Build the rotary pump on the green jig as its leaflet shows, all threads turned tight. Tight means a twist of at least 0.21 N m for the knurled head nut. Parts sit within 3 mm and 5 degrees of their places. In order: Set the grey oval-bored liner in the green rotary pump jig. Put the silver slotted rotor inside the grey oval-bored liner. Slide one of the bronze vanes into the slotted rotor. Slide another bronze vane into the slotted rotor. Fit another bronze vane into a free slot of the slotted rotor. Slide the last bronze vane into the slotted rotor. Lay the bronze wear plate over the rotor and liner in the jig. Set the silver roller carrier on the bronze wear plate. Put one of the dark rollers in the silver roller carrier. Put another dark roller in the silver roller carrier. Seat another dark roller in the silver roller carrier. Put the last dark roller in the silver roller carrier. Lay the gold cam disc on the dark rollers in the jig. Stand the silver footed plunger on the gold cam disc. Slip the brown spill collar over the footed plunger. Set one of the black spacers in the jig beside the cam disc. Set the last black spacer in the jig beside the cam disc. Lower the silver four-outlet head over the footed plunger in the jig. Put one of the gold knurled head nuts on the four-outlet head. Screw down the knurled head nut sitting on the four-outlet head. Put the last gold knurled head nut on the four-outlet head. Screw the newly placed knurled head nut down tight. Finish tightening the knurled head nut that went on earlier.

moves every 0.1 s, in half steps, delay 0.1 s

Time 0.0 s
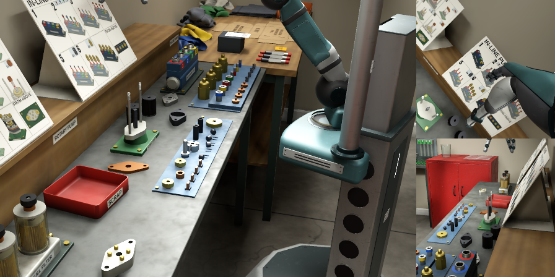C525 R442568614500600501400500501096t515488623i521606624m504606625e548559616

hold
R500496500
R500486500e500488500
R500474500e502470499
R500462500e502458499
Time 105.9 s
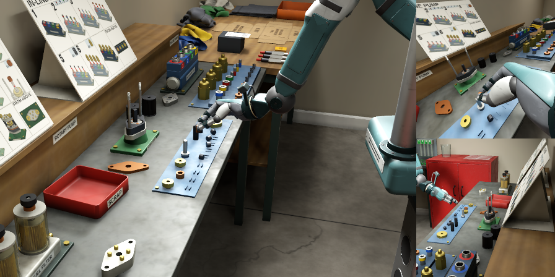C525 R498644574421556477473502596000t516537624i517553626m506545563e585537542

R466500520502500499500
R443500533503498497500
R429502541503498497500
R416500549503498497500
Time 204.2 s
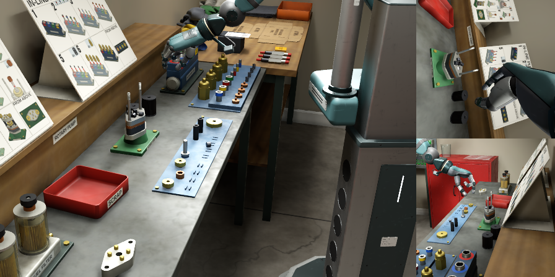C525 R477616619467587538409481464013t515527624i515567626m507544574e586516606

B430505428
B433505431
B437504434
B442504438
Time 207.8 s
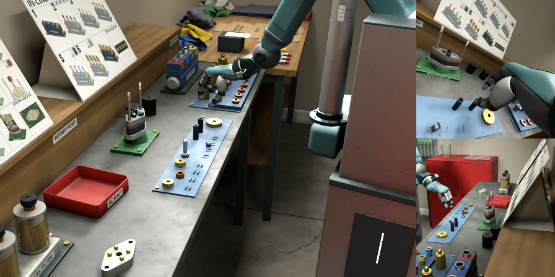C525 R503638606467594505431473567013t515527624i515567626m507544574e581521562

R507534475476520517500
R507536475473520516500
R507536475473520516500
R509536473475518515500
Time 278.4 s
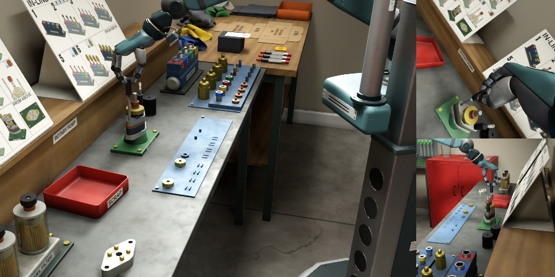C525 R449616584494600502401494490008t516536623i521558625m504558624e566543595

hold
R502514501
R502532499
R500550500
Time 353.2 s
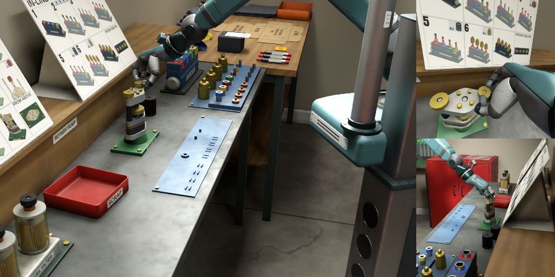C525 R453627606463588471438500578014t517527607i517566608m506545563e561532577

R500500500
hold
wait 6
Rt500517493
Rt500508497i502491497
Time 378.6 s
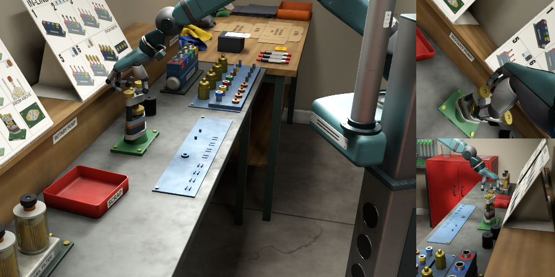C525 R449627586501600507401500510022t517521606i517573608m506543574e555536568

R501500498523470502500
R501500498521472502500
R501500498521474502500
R501500498521474502500
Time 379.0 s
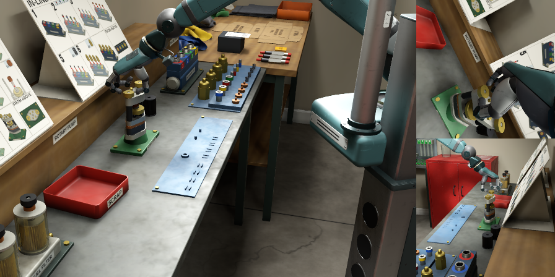C525 R448627586497597523401499488022t517521606i517573608m506543574e556535567

R501502498522474504500
R501500498521476507500
R501500498521478507500
R502500499519480507500
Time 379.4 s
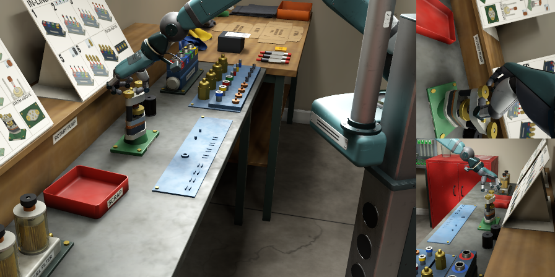C525 R448627586488592537405500470022t517521606i517573608m506543574e557533566

R502504499511488503500
R500506500
R500504500500500500500
hold
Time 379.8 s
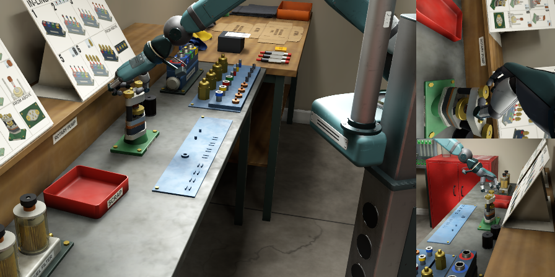C525 R448627586482588543408500461022t517521606i517573608m506543574e557533566

hold
Rt501507500i501493500
Rt500507500i500498500
Rt500508498i501493498m500500498
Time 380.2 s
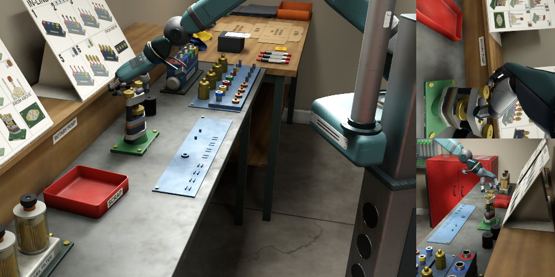C525 R448627586482588543408500461022t517521606i517572608m506543574e557533566

Rt500505500i501495500m500501500
Rt500496500i500500501m500500501
Rt500503498i501494498m500500499
Rt501511495i502488494m500500497
Rt501511496m500500497
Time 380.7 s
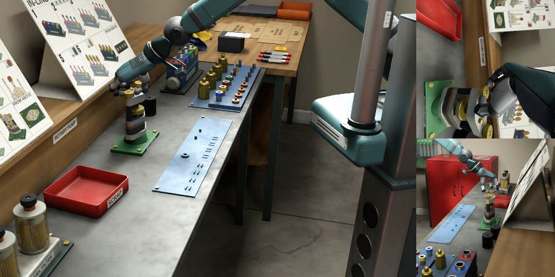C525 R448627586482588543408500461015t517526606i517567608m506543574e557533565

Rt501510497i502490496m500500497
Rm500500497
Rm500500497
Rm500500497
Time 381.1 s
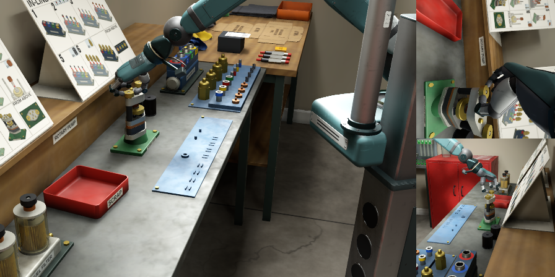C525 R448627586482588543408500461013t517527606i518566608m506544569e557533566

hold
Rm500500497
Rt500511496i501488495m500500497
R500502500498502501500t501514494i502485493
R500500500491510496500t501515493i502484492m500501498
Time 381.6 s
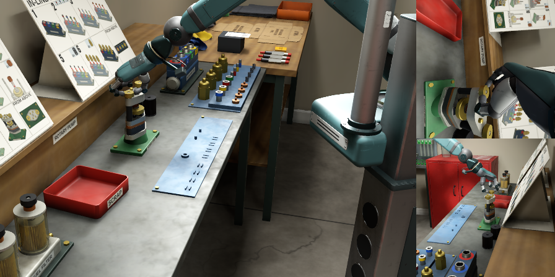C525 R448627586482588543408500461013t517527607i518567608m506544565e557533566

R499500502484518494500t502517492i503482491
R499500502479522493500
R499500502477524494500
R499500504478526496500
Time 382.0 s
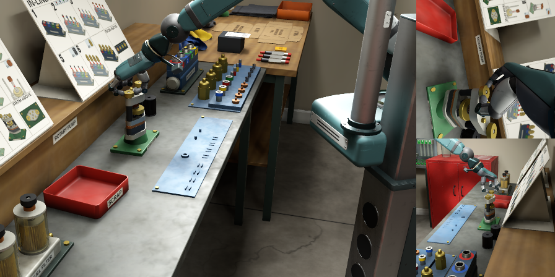C525 R448627586489593536404500471014t517527607i517566608m506545563e557534566

R499500504479528498500
R499500504477528498500
R499500504477530498500
R499500504477530500500
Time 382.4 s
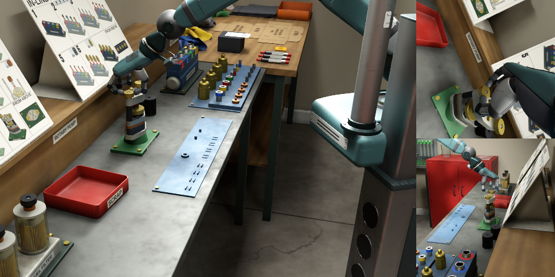C525 R448628585498598522401500490014t516527606i517566608m506545563e556535567

R499500504480528502500
R501500504486518502500
hold
R501502502498502501500
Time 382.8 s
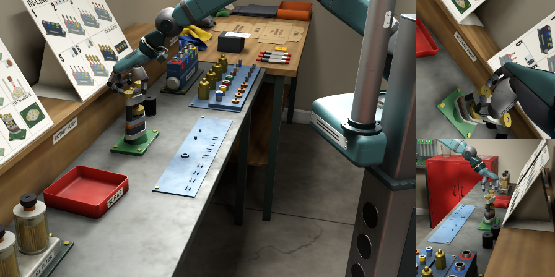C525 R448628585501600509400500506014t517527607i517566608m506545563e555536568

hold
R501502502498504501500
R501502502490514503500
R501502504482524503500
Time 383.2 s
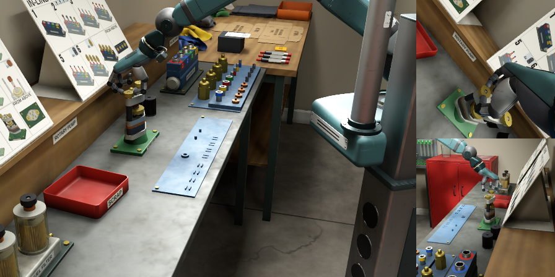C525 R449628585501600507400500510014t516527607i517566608m506545563e555536568

R501502504478530504500
R501502504481530505500
R501502504487518504500
hold
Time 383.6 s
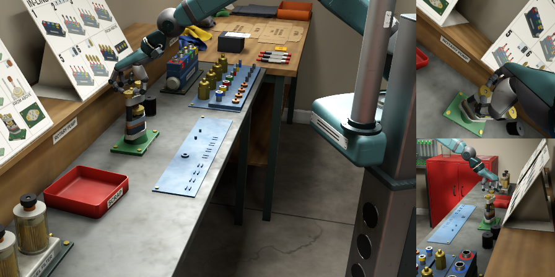C525 R449628585498600495404500527014t516527607i517566608m506545563e556536568

hold
R501502504491514505500
R502502506483524507500
R504502505479528508500
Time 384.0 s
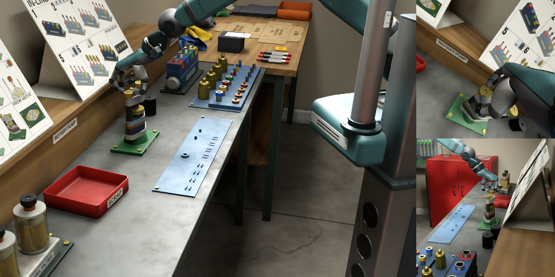C525 R448627585496599489406500535014t516527607i517566608m506545563e556535569

R504504505482528509500
R503504503487518506500
R501504504
hold
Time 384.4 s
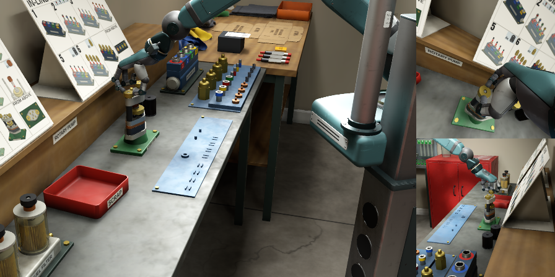C525 R448627585489597480412500548014t515527607i517566608m506545563e557534569

R501504504498502501500
hold
hold
R503504503491512505500t505517492i503483491
R504504505484522511500
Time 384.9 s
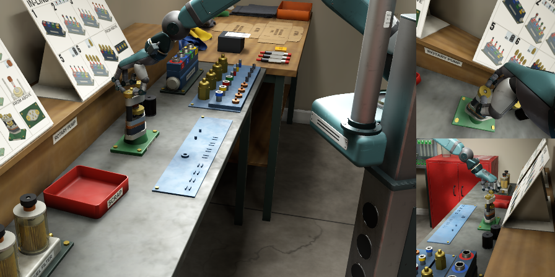C525 R448627585489597480412500548014t515527607i517566608m506545563e557534569

R504504505483524513500
R503504503482522511500
R503504503488516508500
hold
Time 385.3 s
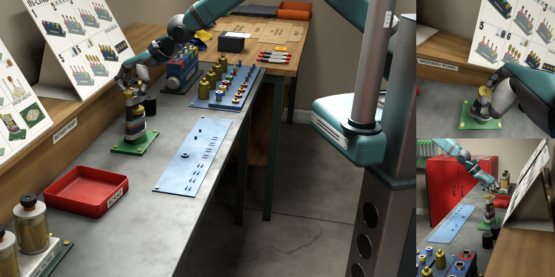C525 R448627585478593472421500561014t515527606i517566608m506545563e558533569

hold
R501506504495506504500
R503506503491512507500
R503506503490514509500
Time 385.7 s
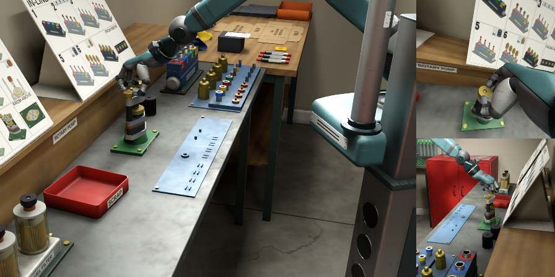C525 R448627585475592470423500564014t515527606i517566608m506545563e558532569

R503506503490514509500
hold
R501506504496504501500
hold
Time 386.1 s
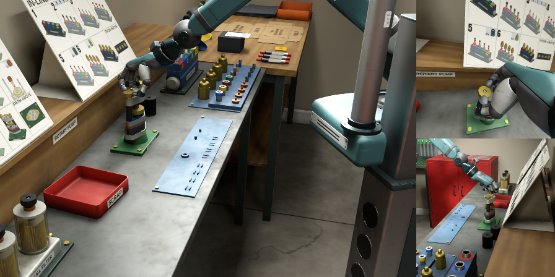C525 R448627585467588467428499569014t514527606i517567608m506545563e559532569

hold
R500500500500500500500t507517492
hold
hold
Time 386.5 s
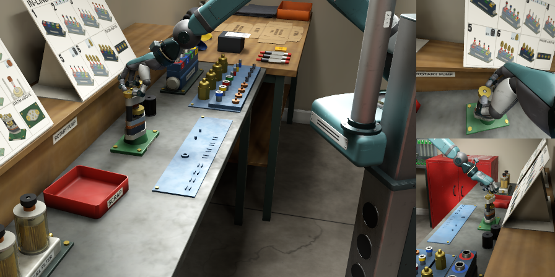C525 R448627585467588467428499569014t515527606i517567608m506545563e559532569

hold
R500500500500500500500
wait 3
Rt505512495i502487494
Rt502504499i501496499
Rt500499500i500501500
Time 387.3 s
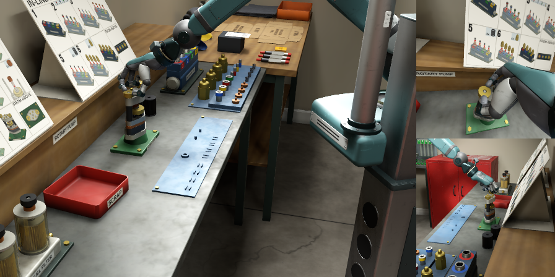C525 R448627585467589467428499569014t515527606i517567608m506545563e559532569

Rt499496500i499503500
Rt499495501i499504500
Rt499497500
Rt501499500i500503500m500500502
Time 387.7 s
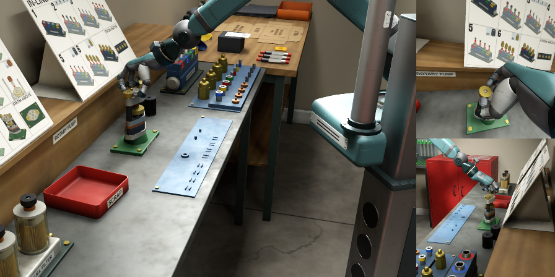C525 R448627584467588467428499569019t514523607i517570608m506545563e559532569

Ri500501500m500499506
R500498500502498499500t502499500i500501499m500500506
R501498502507492494500m500500506
R501498502511486488500t501499500m500500505
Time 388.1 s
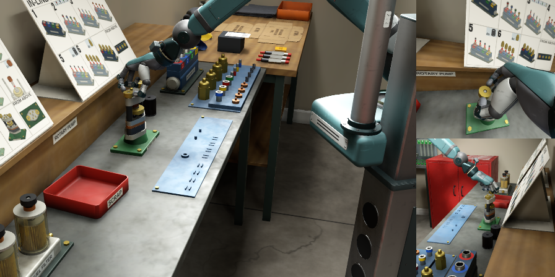C525 R448627584468589467427499568021t516522606i517572608m506544569e559532569

R499498502515480485500m500499504
R498500501516478485500
R498500499519476486500m500500502
R498498499520474488500m500500501
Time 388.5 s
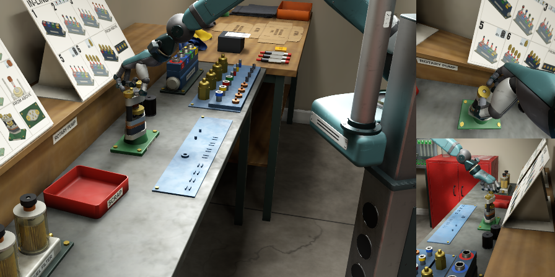C525 R448627585482595474418500557021t516522606i517572607m506543573e558533569

R498498499520474488500
R499498498520472488500
R499500498520472490500
R499500498521472492500
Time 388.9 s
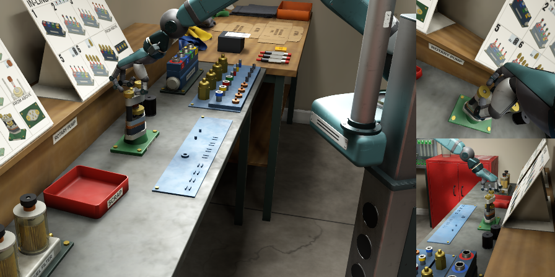C525 R448627585494599486408500540021t516522606i517572607m506543574e556535569

R499500498521470494500
R499498498521470494500
R499498498522470496500
R499498498522470496500
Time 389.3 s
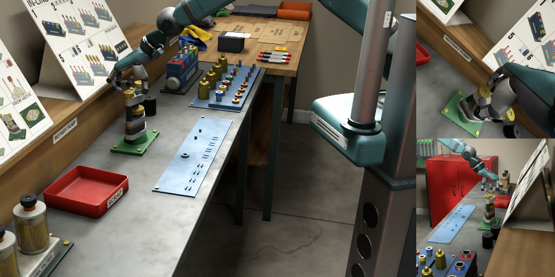C525 R449627585500600501402500519021t516522606i517572607m506543574e556535568

R499500496522470498500
R501500496523470500500
R501500496523470500500
R501500498521472500500
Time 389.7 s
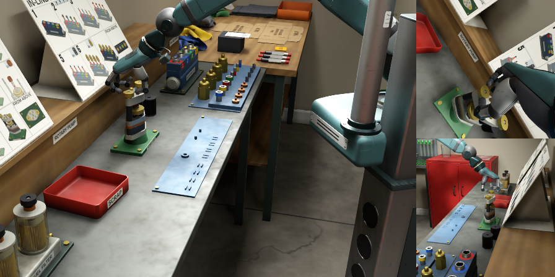C525 R448627586499599517400500496021t516522606i517572607m506543574e555535567

R499500498521474502500
R501500498522474504500
R501500498522474504500
R502500499523476506500
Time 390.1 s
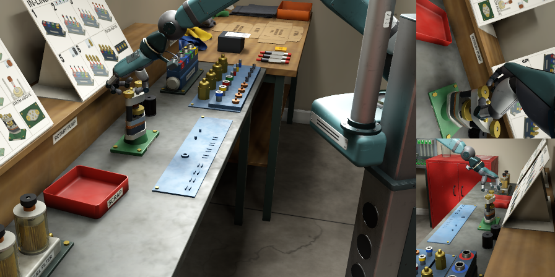C525 R448627586492595532403500476021t516522606i517572607m506543574e556534566

R502500499521478507500
R503500497519480507500
R501502498
R500506500504496501500
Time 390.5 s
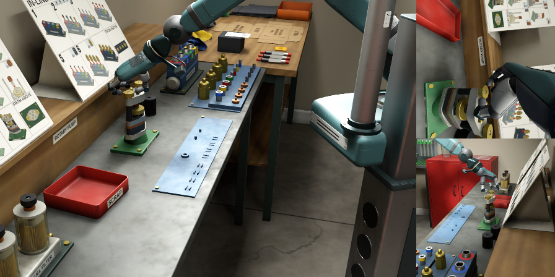C525 R448627586482589543408500462021t516522606i517572607m506543574e557533566

hold
hold
Rt501501500i500499500
Rt501511500i501489500
Rt501505499i501496499m500500499
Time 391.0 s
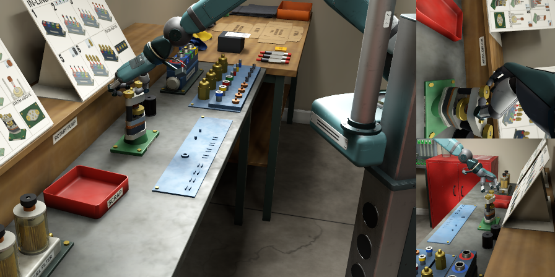C525 R448628586482588543408500461021t516522606i517572607m506543574e557533566

Rt501503500i501496500m499500500
Rt500502498i501495498m500500499
Rt501509496i502489495m500500497
Rt501515494i503484492
Rt501515494m500500497
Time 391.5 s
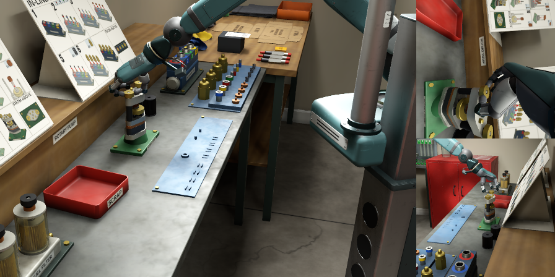C525 R448628586482588543408500461014t517526606i518566607m506543573e557533566

Rt502517493i503482492m500500497
Rm500500497
Rt501517492m500500497
Rm500500497
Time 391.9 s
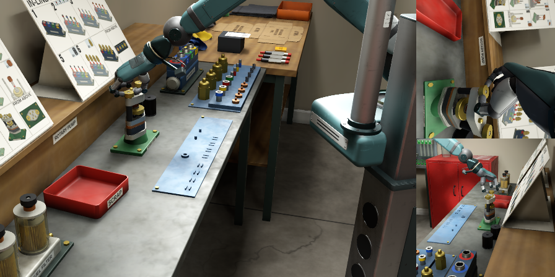C525 R448627586482588543408500461013t519526607i520566608m506544569e557533566

R503502497
Ri500482490m500500497
R501502498495504497500
R500500500486514496500
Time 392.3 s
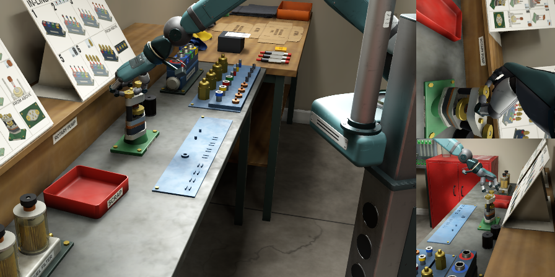C525 R448628586482588543408500462013t517527607i517566608m506544565e557533566

R499500502479520493500m500501499
R499500502479524493500
R499500504478524496500
R500500506478526496500
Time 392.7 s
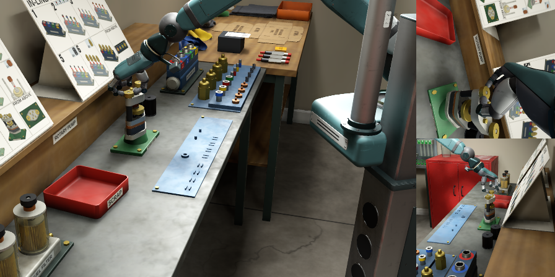C525 R448628585492594532403500475014t514526607i517566608m506544563e556534566

R500500506478528496500
R500500508477530498500
R502500508477530500500t506518491i503483491m500501499
R502500508477530500500
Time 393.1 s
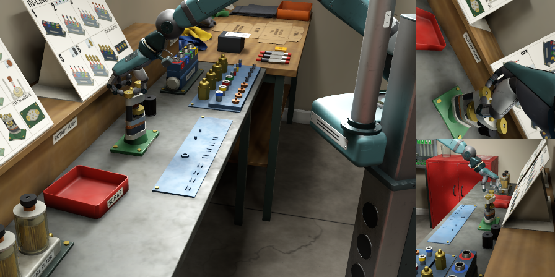C525 R448628585498598518400499495014t513526607i517566608m506545563e555536567

R502500508483524499500
R502500508
hold
R502500508498502501500
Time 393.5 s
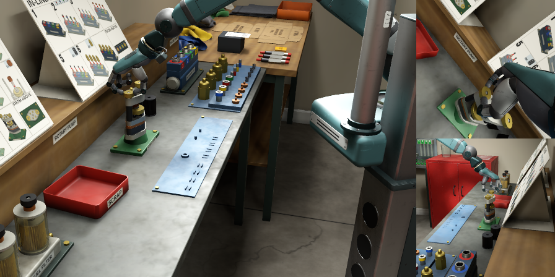C525 R448628585500600508400500507014t513526607i517566608m506545562e555536567

Rt508518491i503483492
hold
R502500508496508499500
R502500508490516501500
R503500510486522502500
R505502509484524502500
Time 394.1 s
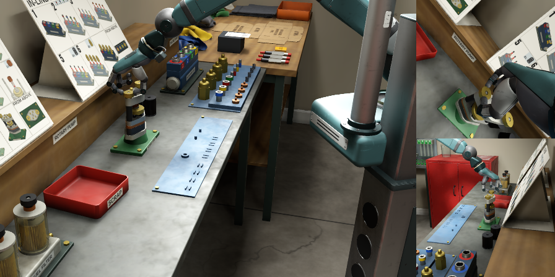C525 R448628585500600505401500512014t513526607i517566608m506545562e555536568

R505502509488520501500
Rt509519490
hold
hold
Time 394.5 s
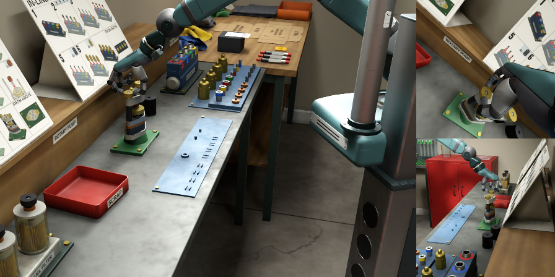C525 R448628584499600497403499523015t513526607i517566608m506545562e555536568

R505502509492510502500
R505502509488518503500
R505502509490514501500
hold
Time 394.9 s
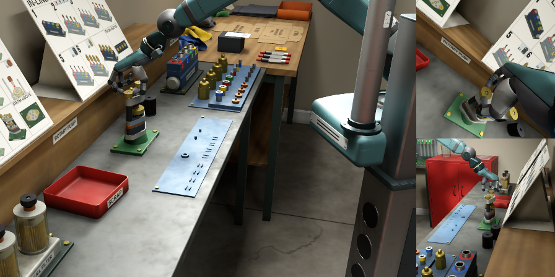C525 R448628584497600495404499526015t514526607i517566608m506545562e556535568

hold
R501500502500500500500
hold
hold
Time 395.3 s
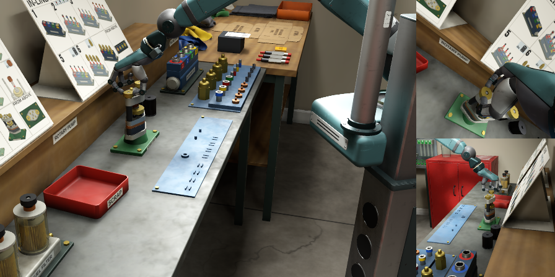C525 R448628584497600493404499529015t514526607i517566608m506545562e556535568

hold
R500500500500500500500
hold
Rt510519490i503483492
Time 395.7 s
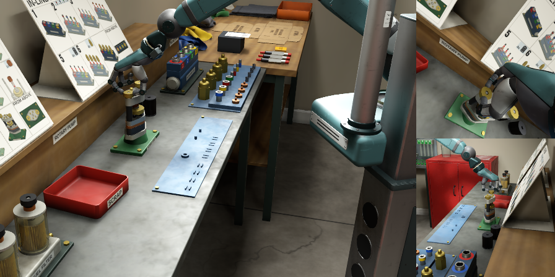C525 R448628584497600493404499529015t514526607i517566608m506545562e556535568

hold
Rt509519491i503484492
Rt504509497i501492497
Rt499500500i500499500
Rt498497500i500502500
Rt497494501i499505500
